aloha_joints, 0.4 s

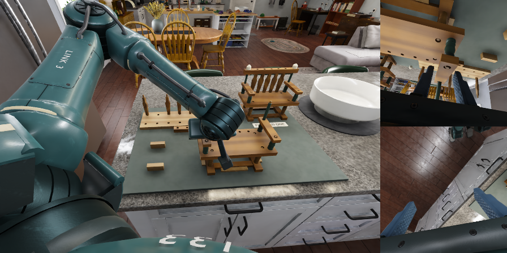R joints 155 63 -117 103 -55 115 -139, 337 -333 407, 0 0 -100, 0 100 0, 110. L joints 114 39 -120 132 65 -94 132, 417 223 160, 48 42 -77, -65 76 1, 37. Torso joints 484. Base. Head 36 41. Camera 98 49 500, 61 44 -65, 59 -81 0
[1.997, 0.689, -2.093, 2.310, 1.132, -1.639, 2.309, 0.34, 2.705, 1.095, -2.040, 1.795, -0.957, 2.004, -2.424, 1.00, 0.484, 0.000, 0.000, 0.000, 0.626, 0.714]

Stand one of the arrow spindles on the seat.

[2.117, 0.754, -2.039, 2.283, 1.242, -1.626, 2.135, 0.28, 2.704, 1.096, -2.041, 1.797, -0.957, 2.003, -2.423, 1.00, 0.485, 0.000, 0.000, 0.000, 0.627, 0.713]
